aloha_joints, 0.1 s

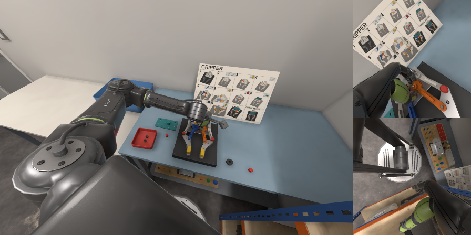R joints -63 8 -1 140 0 -80 -43, 1 -252 756, -43 -49 -76, 48 59 -65, 96, tips 15 -12 123, 21 106 124, 4 106 125, -13 107 122, -28 104 102. L joints 73 42 -90 117 37 -78 82, 477 128 920, 1 -1 -100, -100 -2 -1, 23, tips 15 -27 124, 24 -65 125, 7 -65 125, -10 -41 62, -22 -40 55. Torso joints 458. Base. Head 33 49. Camera 85 43 1424, 55 36 -76, 55 -84 0
[1.267, 0.740, -1.563, 2.038, 0.637, -1.360, 1.424, 0.24, 0.015, -0.027, 0.124, 0.024, -0.065, 0.125, 0.007, -0.065, 0.125, -0.010, -0.041, 0.062, -0.022, -0.040, 0.055, -1.106, 0.133, -0.025, 2.451, 0.008, -1.402, -0.747, 1.00, 0.015, -0.012, 0.123, 0.021, 0.106, 0.124, 0.004, 0.106, 0.125, -0.013, 0.107, 0.122, -0.028, 0.104, 0.102, 0.458, 0.000, 0.000, 0.000, 0.578, 0.857]

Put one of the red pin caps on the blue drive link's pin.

[1.267, 0.744, -1.562, 2.045, 0.638, -1.364, 1.425, 0.24, 0.015, -0.028, 0.124, 0.024, -0.066, 0.125, 0.007, -0.065, 0.125, -0.010, -0.040, 0.064, -0.022, -0.040, 0.056, -1.106, 0.133, -0.025, 2.451, 0.008, -1.402, -0.747, 1.00, 0.015, -0.012, 0.123, 0.021, 0.106, 0.124, 0.004, 0.106, 0.125, -0.013, 0.107, 0.122, -0.028, 0.104, 0.102, 0.458, 0.000, 0.000, 0.000, 0.577, 0.856]
